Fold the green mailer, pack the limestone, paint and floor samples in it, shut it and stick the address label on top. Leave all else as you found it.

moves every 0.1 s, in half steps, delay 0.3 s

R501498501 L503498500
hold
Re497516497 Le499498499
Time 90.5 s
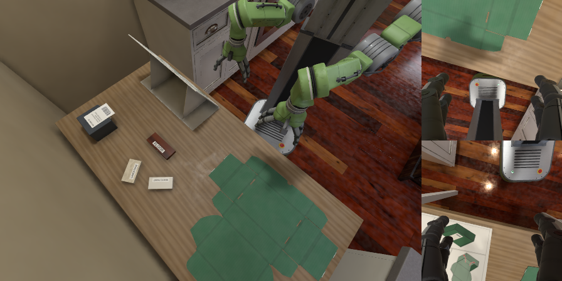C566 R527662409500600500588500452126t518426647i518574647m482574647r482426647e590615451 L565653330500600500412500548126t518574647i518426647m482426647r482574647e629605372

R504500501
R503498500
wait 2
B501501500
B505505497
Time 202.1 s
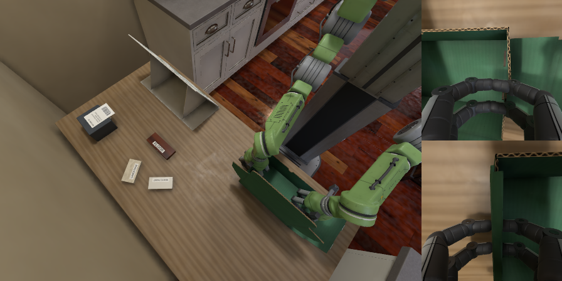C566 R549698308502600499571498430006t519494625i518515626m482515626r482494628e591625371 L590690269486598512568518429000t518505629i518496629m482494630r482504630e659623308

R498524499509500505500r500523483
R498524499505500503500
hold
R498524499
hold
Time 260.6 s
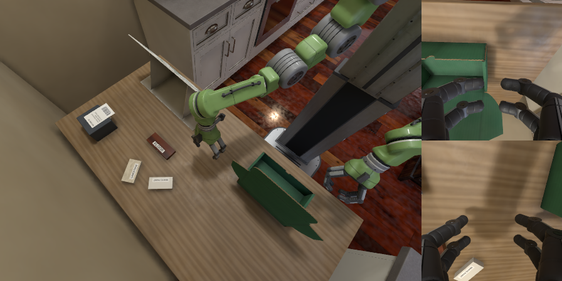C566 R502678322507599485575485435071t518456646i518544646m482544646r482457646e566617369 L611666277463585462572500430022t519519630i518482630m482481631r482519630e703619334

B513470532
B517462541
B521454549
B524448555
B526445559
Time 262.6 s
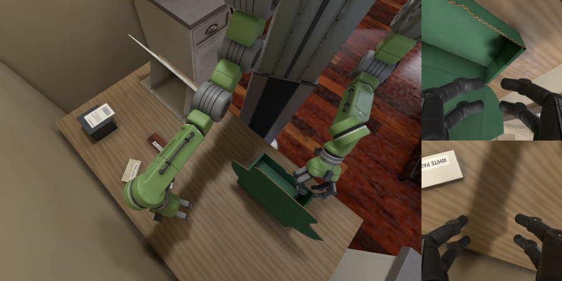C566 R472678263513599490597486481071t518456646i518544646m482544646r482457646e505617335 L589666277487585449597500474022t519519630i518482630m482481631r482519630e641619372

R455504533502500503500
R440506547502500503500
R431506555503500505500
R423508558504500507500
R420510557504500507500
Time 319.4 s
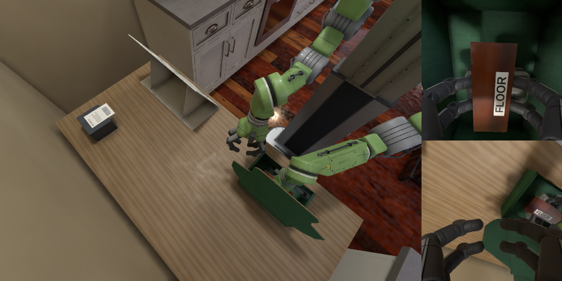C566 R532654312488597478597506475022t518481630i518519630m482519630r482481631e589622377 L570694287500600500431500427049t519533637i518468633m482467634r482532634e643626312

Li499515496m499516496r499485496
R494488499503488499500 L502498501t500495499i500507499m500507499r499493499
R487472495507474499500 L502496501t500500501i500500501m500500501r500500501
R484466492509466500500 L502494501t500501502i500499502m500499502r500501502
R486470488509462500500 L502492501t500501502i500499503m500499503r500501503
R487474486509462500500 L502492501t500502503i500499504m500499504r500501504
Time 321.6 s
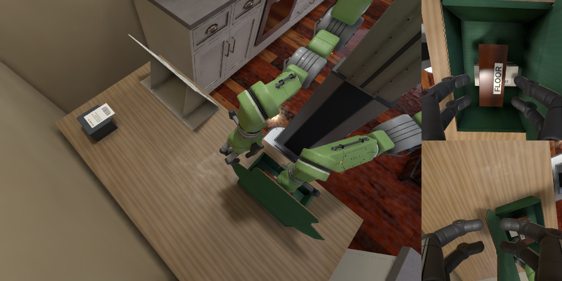C566 R527645303499600491589505544022t518481630i518519630m482519630r482481631e576609362 L570679287500600500431500427065t518540643i518460643m482460642r482540642e644623312

R504502493504488502500 L575442469502498505500t500498499i500506500m500505500r500495500
R502502492502486501500e497490492 L563442461500498504500t500497499i500505500m500505500r500495500e522494505
R502502492502486501500 L547444450t500494500
R502502492504486502500 L525444436500500500500t500496499i500502499m500502499r500498499
R503502495504486500500 L507446427t500495498i500506497m500506497r500494497
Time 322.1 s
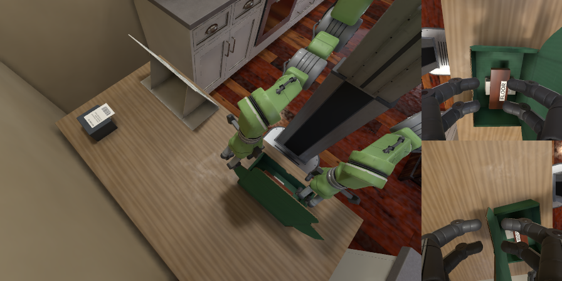C566 R527646301500600494584503555026t518479630i518521630m482521631r482479631e575609360 L590664279493600500433495426035t518528631i518476631m482476631r482523630e659622315

R503502495503488499500 L495448420t500498500i500501500m500501500r500500501
R504502493502488501500 L486452420499500497500t500498500i500505499m500505499r500495499
R504502493502486501500 L472466429498500495500t500500501i500497501m500498501r500502501
R504502493503488499500 L462484439499502493500m500498501r500502501
R503500495503490499500 L455500456498506490500
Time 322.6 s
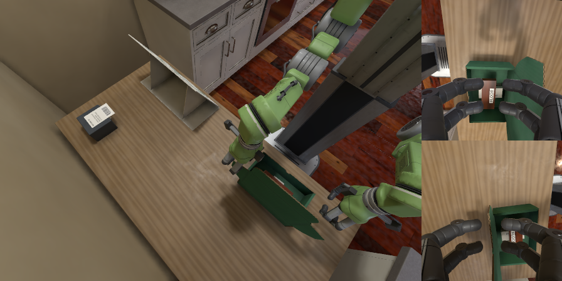C566 R528646299500600497576501564026t518479630i518521630m482521631r482479631e574607358 L595651263491600500433494426024t518521629i518481629m482481629r482519629e655615307

R502500496502492501500 L455510470497506492500m500498501
R502500501502494501500 L471510487496504495500
hold
hold
hold
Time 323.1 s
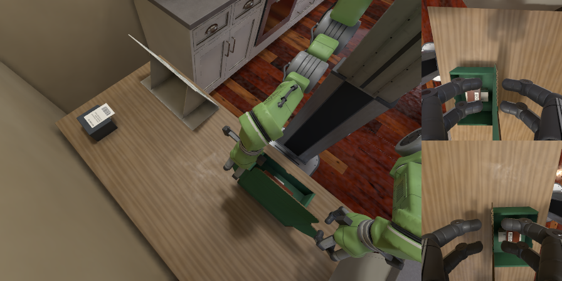C566 R528647297500600500568500573026t518479630i518521630m482521631r482479631e574607355 L585646245499600501430500428026t518521630i518479630m482480630r482520631e640608294

hold
Le502472501
hold
R499500502 L499500502
hold
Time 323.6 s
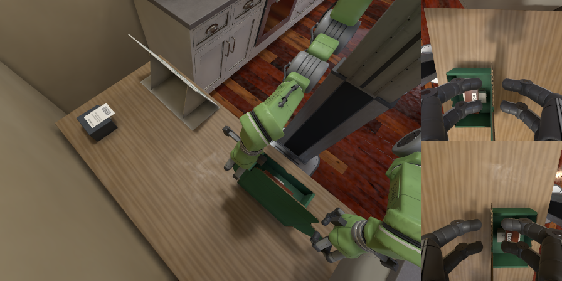C566 R528647297500600500567500574026t518479630i518521630m482521631r482479631e574607355 L584647245500600499430499429026t518521630i518479630m482479631r482520631e639609294

hold
hold
R502514501 L503518504502498501500
R502534501 L503538504502496501500e504512502
R502546501499500502500 L502548501500496500500
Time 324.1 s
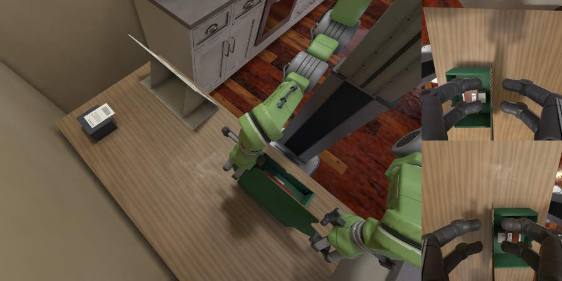C566 R528647297500600500567499574026t518479630i518521630m482521631r482479631e574607355 L583647245500600499430499429026t518521630i518479630m482479631r482520631e639609294

R503550504 L504550502500496500500
R503548504 L504548502500496500500
R503540504497500501500 L504540502
R503522504 L503522504
hold
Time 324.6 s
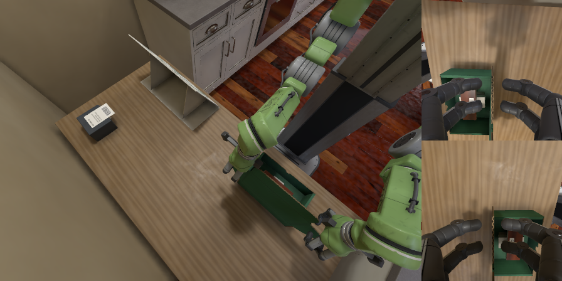C566 R528657297500600500567500574026t518479630i518521630m482521631r482479631e574612356 L584657245500600500432500427026t518521630i518479630m482479631r482521631e641613294

hold
hold
L502500501500498500500
hold
Rt500506500i500495500m500495500r500505500 L502498501t500494500i500504500m500505500r500495500
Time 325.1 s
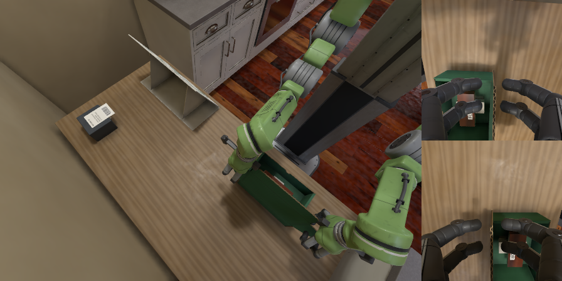C566 R528662297500600499567501574026t518479630i518521630m482521631r482479631e575615357 L584663245500600500432500426026t518521630i518479630m482479631r482521631e641616295

hold
Ri500495500m500495500r500505500 Li500504500m500505500r500495500
Rt500502500i500495500m500495500r500505500 Lt500497500i500504500m500505500r500495500
Rt500502500i500495500m500495500r500505500 Li500504500m500505500r500495500
Rt500502500i500495500m500495500r500505500 Lt500498500i500504501m500505500r500495500
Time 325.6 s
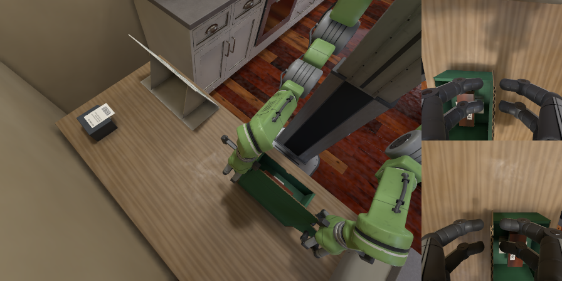C566 R528662297500600499567501574018t518484630i518518631m482518631r482482631e575615357 L584663245500600500433500426019t518517630i518481630m482482631r482517631e641616295

Rt500503500i500495500m500495500r500505500 Lt500497500i500504501m500505500r500495500
Rt500504500i500495500m500495500r500505500 Lt500496500i500505500m500505500r500495500
Rt500504500i500495500m500495500r500505500 Lt500496500i500505500m500505500r500494500
Rt500504500i500495500m500498500r500505500 Lt500496500i500505500m500505500r500500499
Rt500504500i500500499m500500499r500500499 Lt500496500i500505500m500501500r500501499
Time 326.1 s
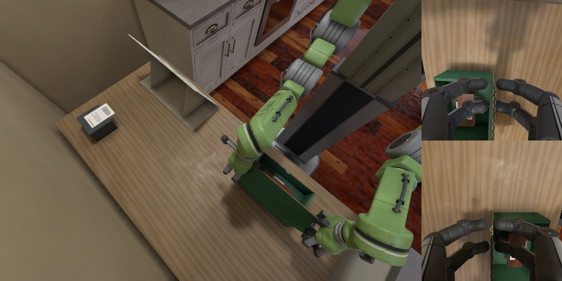C566 R528662297500600499567501574009t518487630i518511631m482511631r482488631e575615357 L584663245500600500433500426011t518513631i518486631m482488631r482511631e641616295

Rt500500499i500498498m500497498r500503498 Lt500501500i500501500m500502499r500497499
Rt500502497i500493495m500492495r500507495 Lt500499498i500504497m500505497r500492497
Rt500504497i500489494m500489494r500511494 Lt500496496i500507494m500509494r500489494
Rt500505497i500489494m500489494r500511494 Lt500493496i500509494m500511493r500488493
Ri500491495 Lt500494497
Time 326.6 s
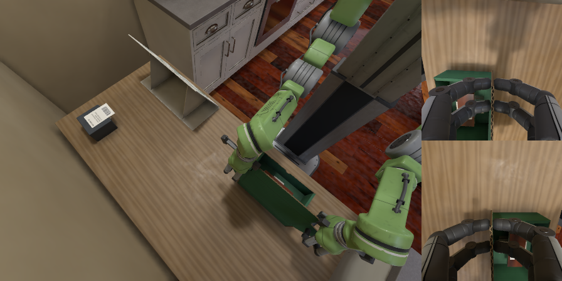C566 R528662297500600499567501574000t518492631i518508631m482509631r482492631e575615357 L584663245500600500433500426000t518508631i518492631m482493631r482510631e641615295

R502498501500502500500 L503498504500498500500
R503498504500506500500 L503498504499494502500
R508498506499516502500 L505498507497486501500
R511498510496528503500 L507498513496474503500
R514498512495534502500 L509498516498466504500
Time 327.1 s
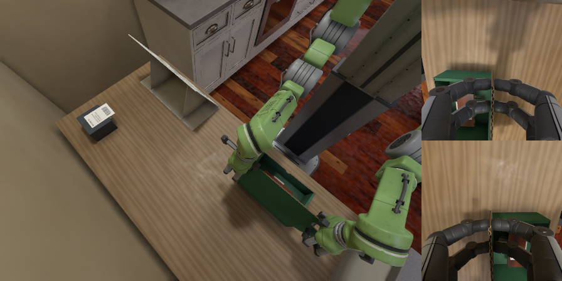C566 R528663297500600499568501573000t518492630i518506630m482507630r482493631e575615357 L584663245500600501434500425000t518508630i518493630m482493630r482508631e641616295

R516500513496536503500 L511498517498464504500
R515500510496536503500 L509498516497464505500
R516500508495536502500 L508500515497464505500
R516500508495536502500 L505500516498464504500
R516500508495536502500 L505500516498464504500
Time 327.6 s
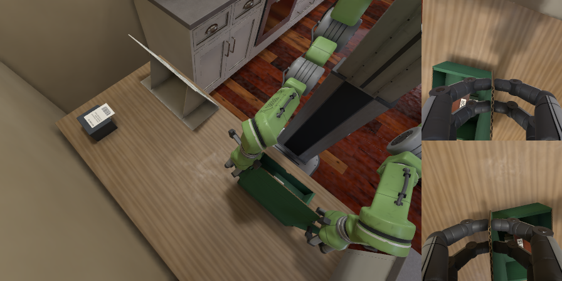C566 R531663299497600497584504554000t518491630i518506630m482507630r482493631e578617361 L586663248498600498454497411000t518508630i518494630m482493630r482507631e645617299

R517500507495538502500 L505500516497464505500
R518500505496538500500 L505500516499464506500
R518502505496536500500 L504500518499464506500
R518502505493536501500 L502500517499464506500
R518502505493536501500 L502502517499464506500
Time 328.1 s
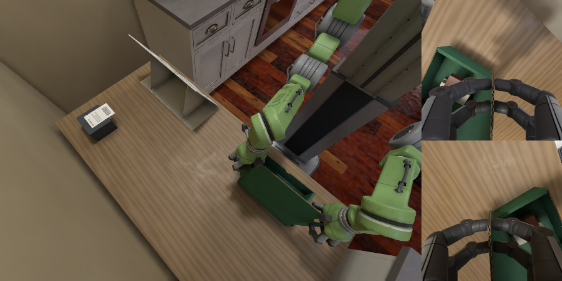C566 R534663301494600494597507522000t518491630i518506630m482507631r482493631e583618366 L588663252495600494486494401000t518508630i518494630m482493631r482507631e649618303

R517502502494536499500 L502502517499464506500
R517502502494536499500 L501502516501464507500
R516502499493536501500 L501502516501464507500
R516502499493536501500 L499502515501466507500
R516502499492536498500 L499502515501466507500
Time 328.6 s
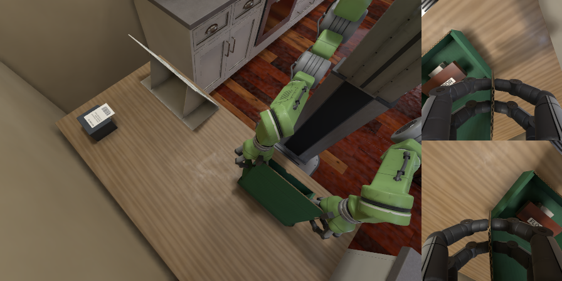C566 R538664302491599491599507487000t518491630i518506630m482507631r482493631e587619370 L588664256491599491521493402000t518508630i518494630m482493631r482507631e653619307

R516502499492536498500 L499502515501464507500
R514504499492536498500 L497502514501464507500
R515504497492534498500 L495502513501466507500
R515504497492534498500i500492496r500512493 L495502513500466509500
R514506499488532501500 L499504515498468512500
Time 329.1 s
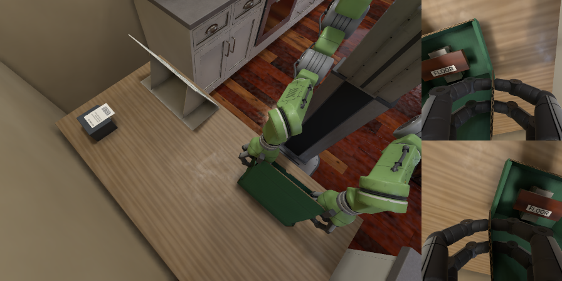C566 R542664302488599488588505454000t518491630i518506630m482507631r482492631e590619373 L588665259488599488552496415000t518508630i518494630m482493631r482507631e656619311

R516510504485524508500 L503510515493476514500
R519516512481514515500 L510516519485486519500
R520522517475506521500 L517522520479494523500
R519528519474500524500 L518526521474500524500i500507497m500511493
R518530518473498526500 L518528518471502525500
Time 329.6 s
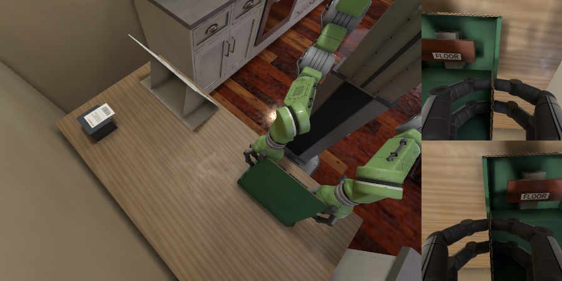C566 R546665301483597482571499429000t518491630i518506630m482507631r482492631e594620378 L587666263483597482575501434000t518508630i518494630m482493630r482508631e661620315

R516532517473500526500 L516530517471500525500
R515534515473500526500 L515532515473500526500
R511534513472498528500 L513532514473500526500
R510536512473498529500 L512534511471500525500
R510534512474500527500 L511532510472500524500
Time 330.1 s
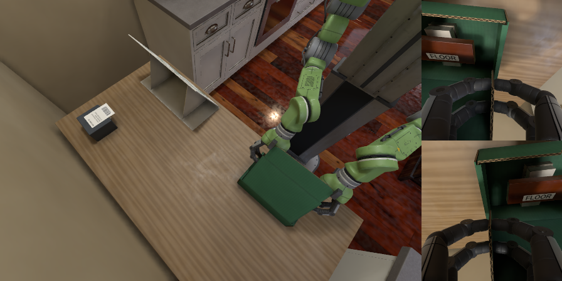C566 R550671306463584460569497428000t518491630i518506630m482507630r482492631e605627399 L591672267463584460576503436000t518508630i518493630m482493630r482507631e682626327

R509532509476500524500 L509530509474502523500
R506524505482498518500 L505522507482502518500
R503512504 L503510504
R502504501 L499502502496500503500
L500500500
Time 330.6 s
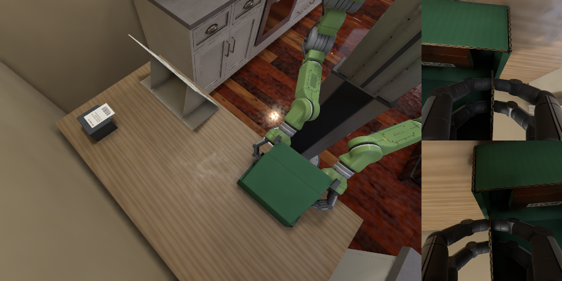C566 R552679308445561443570496429000t518491630i518506630m482507631r482493631e609629416 L593679270446562442576504435000t518508630i518493630m482493630r482507631e698628332

L500500500
hold
hold
Rt500502499i500496498m500495497r500506496
R501500503t500501500i500499500m500499500r500501500
Rt500499500i500501500m500501500r500499500
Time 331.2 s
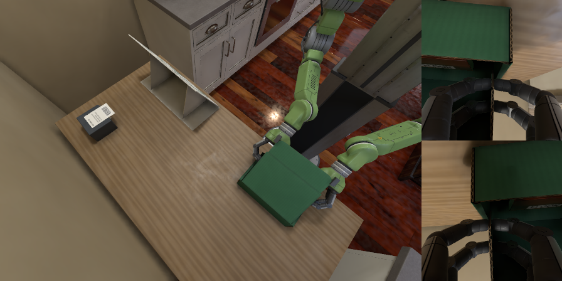C566 R553680308444557440571495429000t518491630i518506630m482507631r482492631e609629418 L594680270444557440575505434000t518508630i518493630m482494630r482508631e700628331

R504498505t500498500i500502500m500502500r500499500
R518486518t500498499i500502499m500502499r500498499
R531472536t500498499i500503499m500503499r500498499
R530462559t500492500i500510500m500509500r500490499
R516462576t500485500i500515501m500514500r500486499e519472576 Le500498500
R486474578502500501500t500483502i500518501m500518501r500483500
R460486572504498502500t500485504i500519504m500519504r500483504
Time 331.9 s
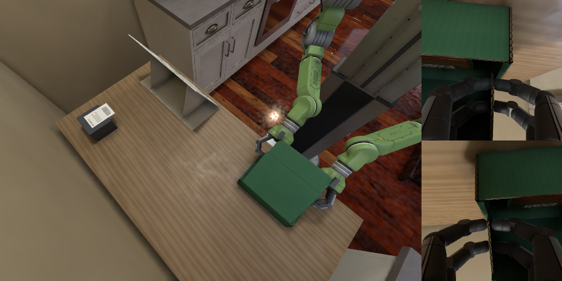C566 R555678311444557440571496429004t518488630i518508630m482509631r482490631e609626424 L594680270444557440575505434000t518508630i518494630m482493630r482508631e700628331

R458488550510492507500t500488510i500518511m500518511r500484511
R467488528518484514500t500484514i500517514m500517514r500484514
R476488515523480517500t500483511i500518511m500517511r500483511
R481488510525480518500t500487505i500513505m500513505r500486505
R484488509526478516500i500508502
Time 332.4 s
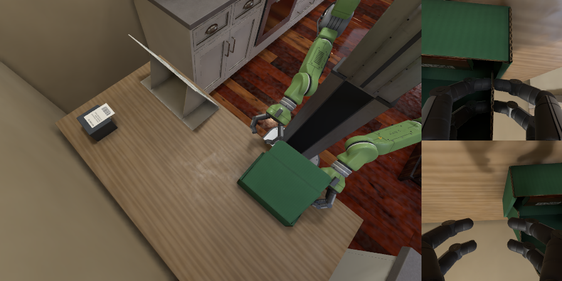C566 R553671331444558441573500431052t518465636i518533636m482534636r482466636e627618432 L594680270444557440575505434000t518508630i518494630m482493631r482508631e700628331

R485488508526478516500
R486486506527478517500r500499500
R484482501527478517500
R481472488525476513500
R480460474524474510500
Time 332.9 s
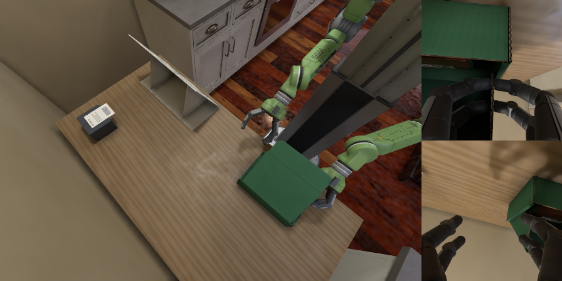C566 R548667334447563444583525450090t518447646i518553647m482552646r482447646e634618425 L594680270444557440575504434000t518508630i518493630m482493631r482507631e700628331

R480454465523474508500
R480452460523474508500
R480452460523474508500
R481452458523472508500
R484452458523472508500
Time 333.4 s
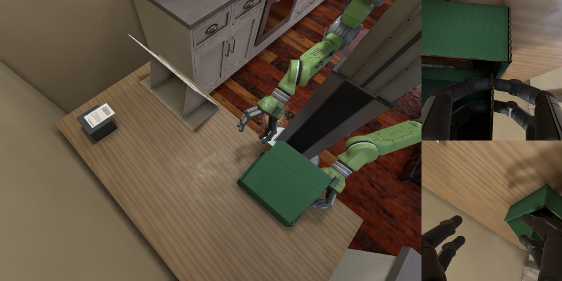C566 R543659330451570447587545479090t518447646i518553647m482553646r482447646e628620417 L594680270444557440575504434000t518508630i518494630m482493631r482507631e700628331

R493456458523472508500
R521468452524472506500
R548480448522470505500
R567488445520470506500
R575492444518470505500
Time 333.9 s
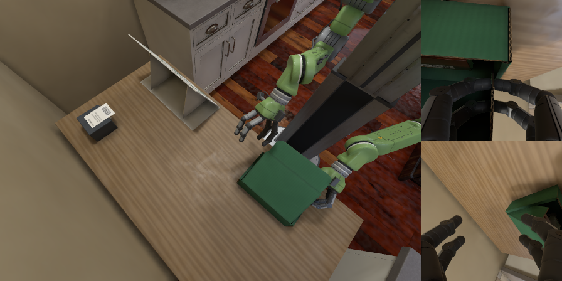C566 R539646319459577452584553512090t518447646i518553647m482553646r482447646e613623404 L594680270444557440575504434000t518508630i518494630m482493631r482507631e700628331

R575494443519468503500
R575496444520468504500
R567500454516474504500
R558506467512480502500
R541516487509486500500
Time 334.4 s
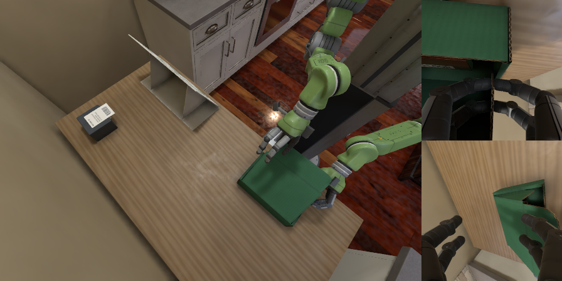C566 R557643304467584457573551545090t518447646i518553647m482553646r482447646e604621396 L594680270444557440575504434000t518508630i518494630m482493631r482507631e700628331

R522522505
R510516507
hold
hold
L500500500t500497498i500505497m500509494r500491495
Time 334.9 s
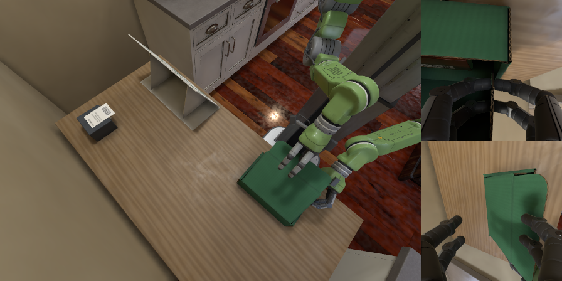C566 R570646297471588462563547562090t518447646i518553647m482553646r482447646e601620391 L594680270444557440575504434000t518508630i518494630m482493631r482507631e700628331

Lt500499499i500502499m500503498r500497498
Lt500501500i500499500m500499500r500501500
L503496504t500501500m500499500
R499500502 L518484518t500502500i500498500m500498500r500502500
L534470534t500502500i500497500m500498500r500502500
L554462535t500505500i500493500m500494499r500506500e566476503
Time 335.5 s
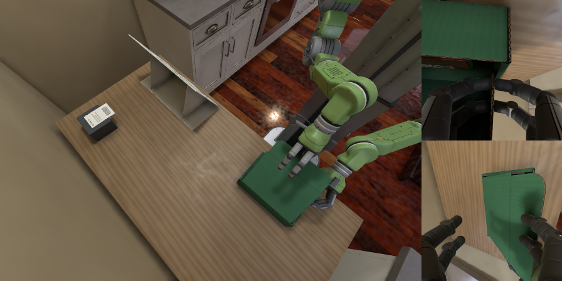C566 R570647298472588462563547562090t518447646i518553647m482553646r482447646e602620392 L594680270444557440575504434000t518509630i518493630m482493631r482508631e700628331

L572462522t500511501i500488500m500487499r500511500
L578472489501500498500t500515500i500484500m500482497r500515499
R504502502 L567480454504500497500t500516502i500482501m500480498r500518500
R507512508497500501500 L530476430511496492500t500515506i500482508m500483507r500518507
R509522514496500503500 L492468417518494487500t500515514i500482515m500485516r500519515
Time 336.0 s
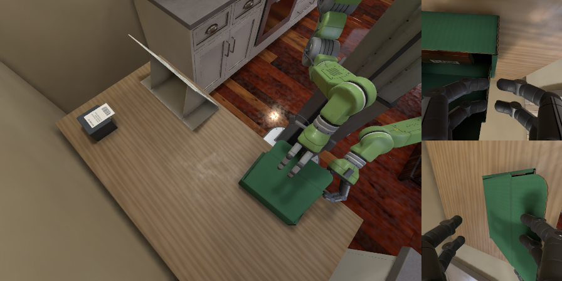C566 R570647298472588462563547562089t518447646i518552647m482553646r482447646e602621392 L605673277444558440575505434014t518516631i518486630m482483631r482514631e714622332

R509530516i500504499 L464462409525496484500t500515513i500485514m500487516r500515514
R510532515496500503500i500504499 L456462407528498481500t500509508i500491508r500509508
R511532513i500505499 L455460406530498482500m500498503
R514532512498500504500 L456460407531496480500m500501500
R516532513496500503500 L458458408529494479500
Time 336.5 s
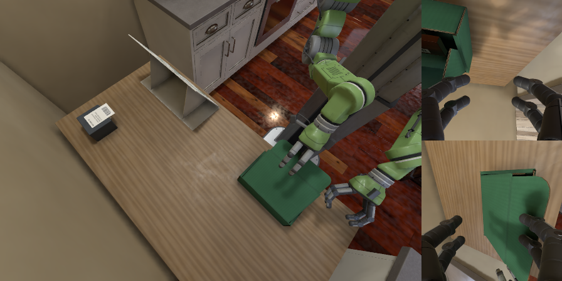C566 R572651300471587460562549561087t518447646i518550647m482552646r482447646e602622396 L611666258451570447577506437069t518542644i518457644m482456644r482543644e696621345

R513532514496500503500i500504500 L460458409529494479500
R511534513496500503500 L458460408529496479500
R510534512496500503500 L458460408529496479500
R508534511496500503500i500504500 L457460410526496480500
R508534511496500503500 L456464420525496482500
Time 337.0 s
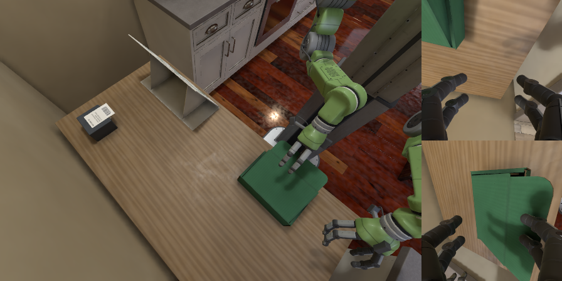C566 R576659303468585458561552559089t518447646i518552646m482553646r482447646e603624404 L599656233467589468581509442076t518546647i518454647m482454647r482546647e665619313

R509534509496500503500 L455482461520500488500
R507534508496500503500 L453504507514504494500
R507528508496500503500 L452526549509508500500
R505520507 L447536574504510505500
R503512506i500502500 L447542583504510505500
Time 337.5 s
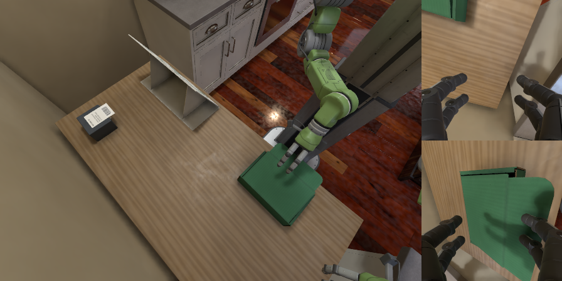C566 R577669305466583456560555558091t518447646i518554647m482553646r482447646e602625410 L587649212483598491584509446076t518546647i518454647m482454647r482546647e642599280

L447542583506510505500
L445542582511510506500
L445538579513510505500
R500500500499500502500 L445536579514510503500
L444538581514510503500
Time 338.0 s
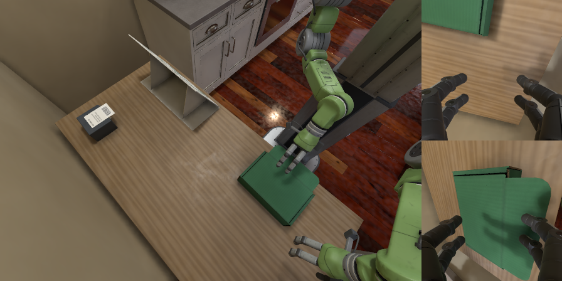C566 R578673307465582454559557557090t518447646i518554647m482553646r482447646e602626412 L573658231481598500579515440076t518546647i518454647m482454647r482546647e638603286

Ri500501500 L445536579515510506500
Ri500500499 L452542574514510503500
Ri500499500 L467556555510506503500
L483574536505504503500
L498574521
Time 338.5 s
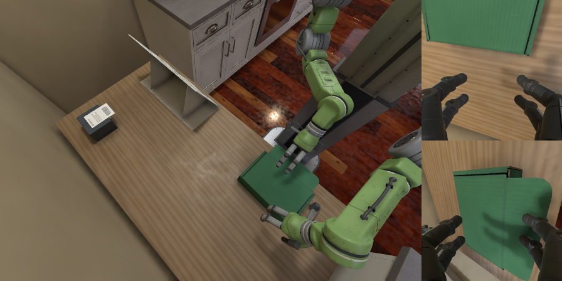C566 R578674306465582454559557557092t518447646i518555647m482553646r482447646e602626412 L557669253479597514572525436076t518546647i518454647m482454647r482546647e631605291

Ri500499500 L510562512501500503500
L513546509
R502498501 L513530509
L508514506
hold
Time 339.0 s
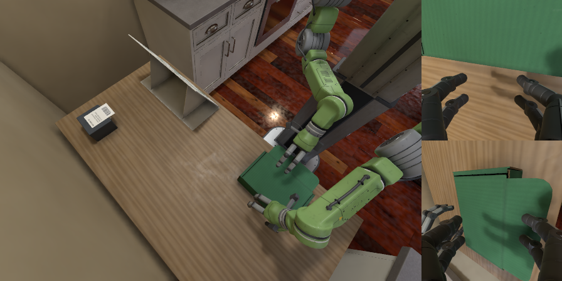C566 R578674306465582454559557557091t518447646i518554646m482553646r482447646e602626412 L552687263479596521570529435076t518546647i518454647m482454647r482546647e628610292

L502498501
hold
R504502502500502500500
R509514505500506500500 L504498502500502500500
R511530508500508500500 L503498504500506500500
R510540507500506500500 L503498504500506500500
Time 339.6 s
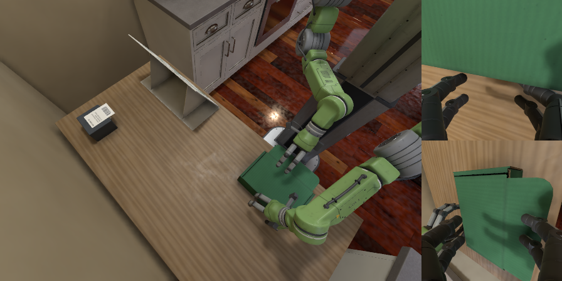C566 R578674306465582454559558557090t518447646i518553646m482553646r482447646e602626412 L554691264478595520570530435076t518546647i518454647m482454647r482546647e629612293

R507546504498504499500 L503498504500506500500
R510550507i500509500
R514548512i500513501 L502500501
R512534511i500513501 Lt501500500
R507518508i500509500
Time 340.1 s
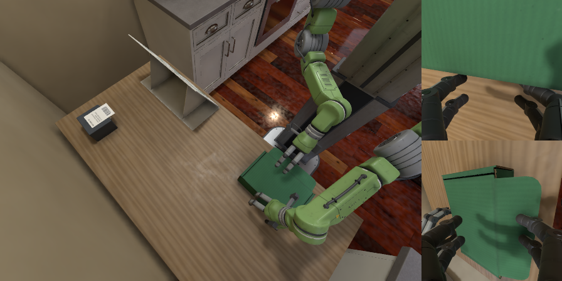C566 R580680308462582456562557554082t518447646i518545646m482552646r482447646e601627412 L554691265479596521567530432076t518546647i518454647m482454647r482546647e629612293

R503506504i500501500
R500500500i500496500 Lt500501500
R491490491498500504500i500495500
R484478483495500504500
R482462482495500506500
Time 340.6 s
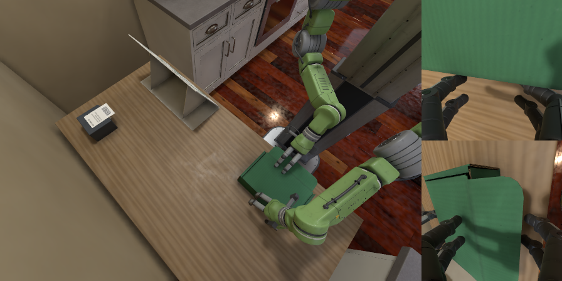C566 R582688310462582456562557553095t518447646i518558647m482553646r482447646e600628414 L554691265480596521566530431076t519546647i518454647m482454647r482546647e629612293

R483450484
R484448483495500504500
R479450480495502506500
R471462473493502510500
R466474466489502512500
